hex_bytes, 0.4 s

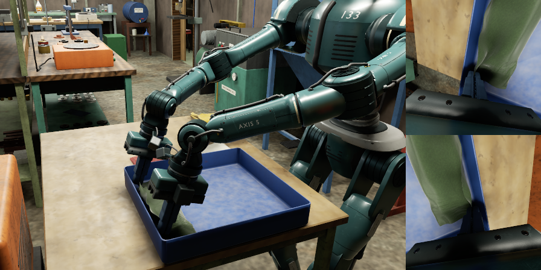R -163 469 856, -30 95 -13, -87 -32 -38, 2. L -73 468 648, -30 94 -13, 87 33 36, 2. Base. Camera 518, 1 37 93, 100 -2 0

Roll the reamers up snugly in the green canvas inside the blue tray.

7FF80782A8187EF7F9F8A7FE810829800800800F7D800800800
